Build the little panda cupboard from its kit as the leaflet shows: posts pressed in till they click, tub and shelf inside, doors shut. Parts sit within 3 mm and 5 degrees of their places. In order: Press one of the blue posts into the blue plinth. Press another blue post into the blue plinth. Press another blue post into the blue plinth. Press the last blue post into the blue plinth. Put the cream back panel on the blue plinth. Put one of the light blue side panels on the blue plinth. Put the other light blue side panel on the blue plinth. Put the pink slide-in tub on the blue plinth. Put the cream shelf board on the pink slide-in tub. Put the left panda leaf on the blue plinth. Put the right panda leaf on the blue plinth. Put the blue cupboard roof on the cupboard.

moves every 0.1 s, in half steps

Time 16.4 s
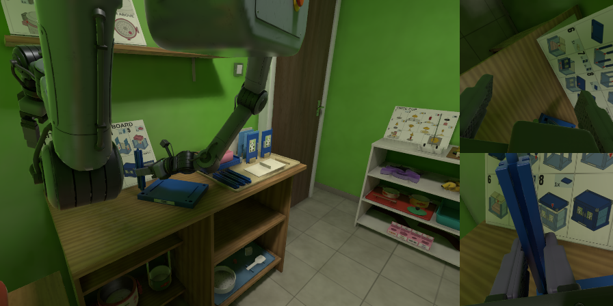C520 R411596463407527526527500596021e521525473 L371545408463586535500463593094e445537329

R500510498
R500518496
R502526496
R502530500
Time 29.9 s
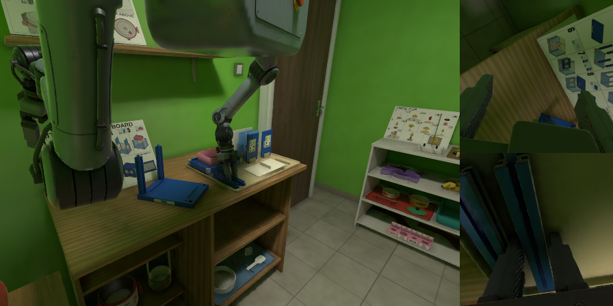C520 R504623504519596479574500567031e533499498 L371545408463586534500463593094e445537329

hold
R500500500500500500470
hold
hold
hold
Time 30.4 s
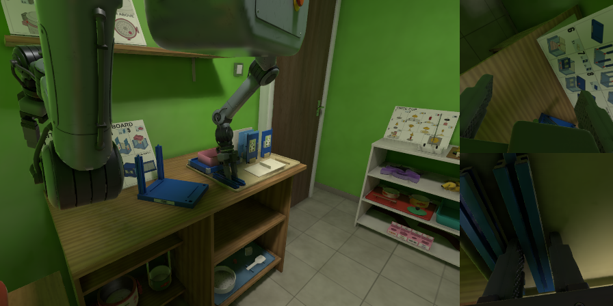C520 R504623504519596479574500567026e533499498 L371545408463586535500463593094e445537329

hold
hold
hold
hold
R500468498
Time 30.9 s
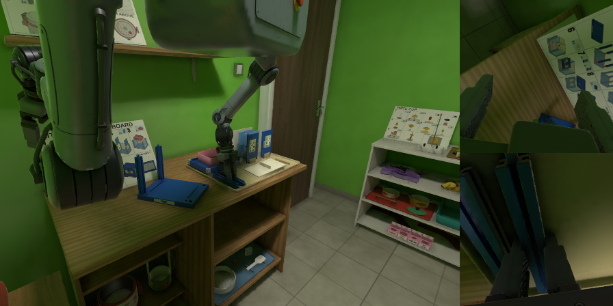C520 R504622503519596479574500567021e533499498 L371545408463586534500463593094e445537329

R500440492502498502500
R496444474514494512500
R491460446522488522500
R485468428527484531500
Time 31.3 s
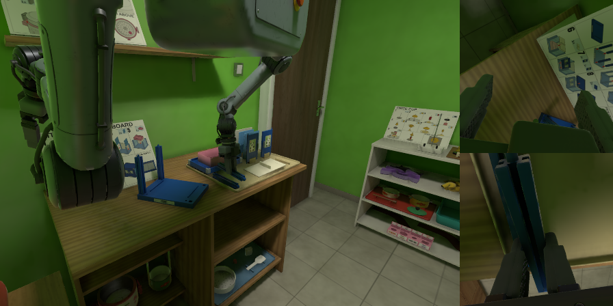C520 R503612497511599490570500571021e546489501 L371545409463586535500463593094e445537329

R475470426533482541500
R469472427535482545500
R471476435531484541500
R469478445525484538500e540506479
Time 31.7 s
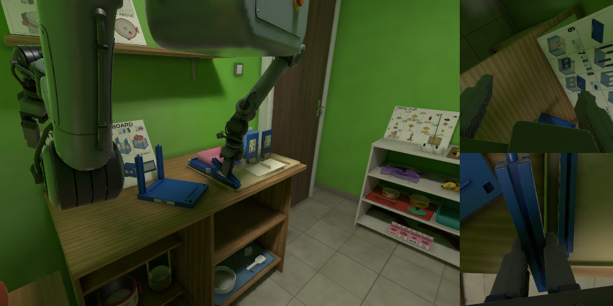C520 R497606482481597514560500580021e558482499 L371545408463586535500463593094e445537329

R467478451525484538500e541530467
R467480449525484538500e537550457
R463480449525484540500e535564447
R455476447527482547500e527576436
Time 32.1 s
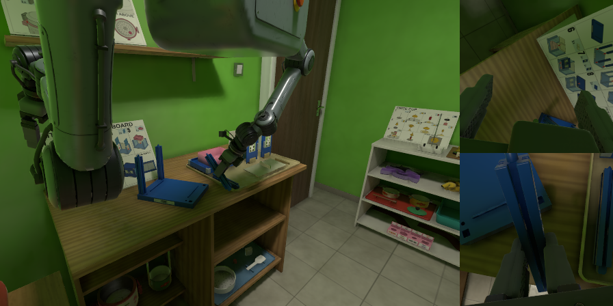C520 R488600468448581527548502588021e566491491 L371545408463586535500463593094e445537329

R447472441529480553500
R435470435529480557500
R427470435527480557500
R415476436523480554500
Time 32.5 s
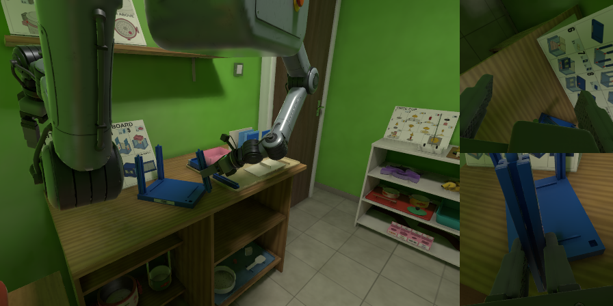C520 R475594456419551530535500594021e567508476 L371545408463586534500463593094e445537329

R407486444517482548500
R435508463509488530500
R472528485
R496526500
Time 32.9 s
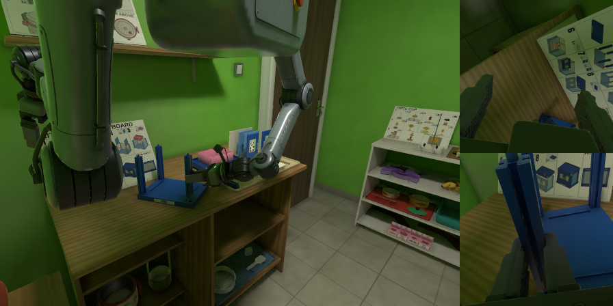C520 R461596448407528526527500596021e560521465 L371545408463586535500463593094e445537329

R500510502500500500500
hold
hold
R502508500
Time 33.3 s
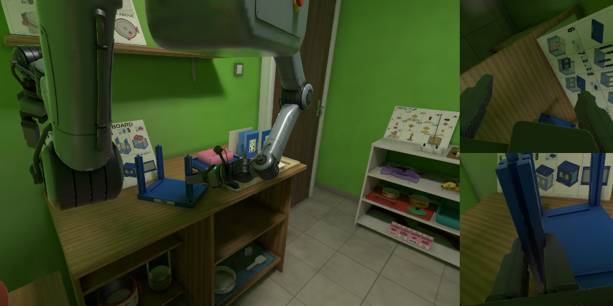C520 R462597448407527526527500596021e560521464 L371545408463586535500463593094e445537329

R502518500
R502524498
R500528500
R500530500
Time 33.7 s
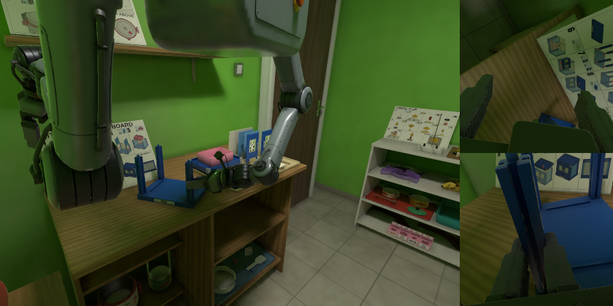C520 R462601448407527526527500596021e558524461 L371545408463586535500463593094e445537329

R500528500
R502526500
hold
hold
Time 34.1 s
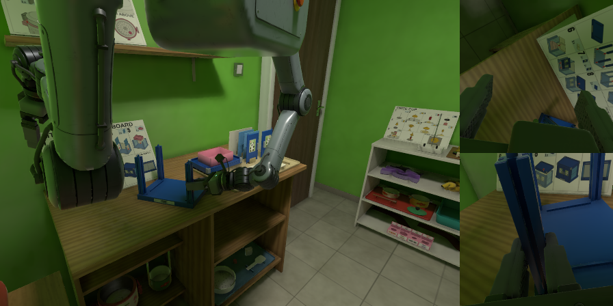C520 R462603448406524526527500596022e557525459 L371545409463586535500463593094e445537329

hold
R502512500498500496510
R502504500500500498509
R500502500500500498500
hold
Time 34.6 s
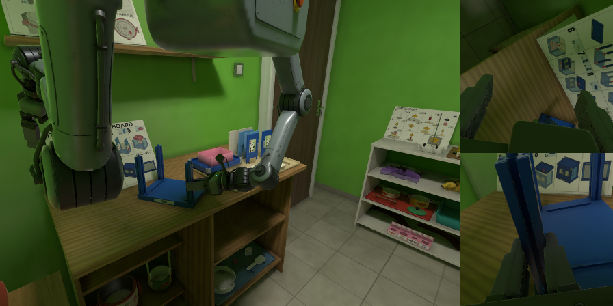C520 R462603448406524526527500596026e557525459 L371545409463586535500463593094e445537329

hold
R500500500
hold
hold
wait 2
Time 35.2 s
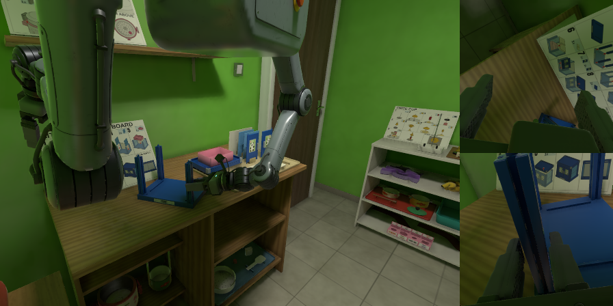C520 R462603448407524526527500596031e557525459 L371545408463586535500463593094e445537329

R538488491
R576478485498502494500
R592484498492510474500
R584490518485516456500e545436557
